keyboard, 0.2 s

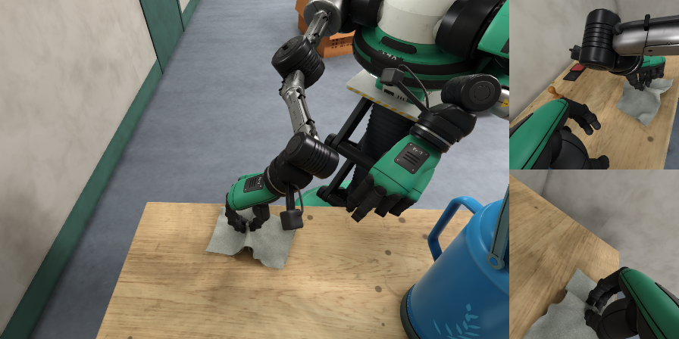R -39 526 325, 0 100 -1, -98 0 18, 0, tips 17 42 122, 23 57 124, 6 56 123, -10 43 56, -22 42 51. L 165 442 316, -22 97 6, 67 10 74, 38, tips 15 -21 124, 24 -73 125, 6 -74 125, -10 -40 66, -21 -39 59. Camera 1464, -4 74 67, 100 5 0

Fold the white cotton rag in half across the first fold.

R> r33 middle 0 -2 0
